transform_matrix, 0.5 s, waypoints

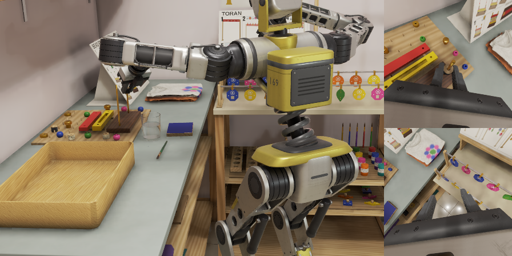R 457 -176 235, 56 19 -81, 33 -95 0, 60. L 543 354 124, 67 14 -73, 20 -98 0, 20. Base. Camera -1351 893 591, 88 -37 -31, -40 -92 -4
right matrix: 0.763 0.327 0.558 0.457 0.265 -0.945 0.191 -0.176 0.590 0.002 -0.807 0.235; gripper: 0.060
left matrix: 0.715 0.203 0.669 0.543 0.147 -0.979 0.141 0.354 0.683 -0.003 -0.730 0.124; gripper: 0.020
base: 0.000 0.000 0.000

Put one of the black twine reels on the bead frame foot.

right matrix: 0.763 0.327 0.558 0.457 0.265 -0.945 0.192 -0.176 0.590 0.002 -0.807 0.235
left matrix: 0.715 0.203 0.669 0.544 0.146 -0.979 0.140 0.354 0.684 -0.002 -0.730 0.052; gripper: 0.001
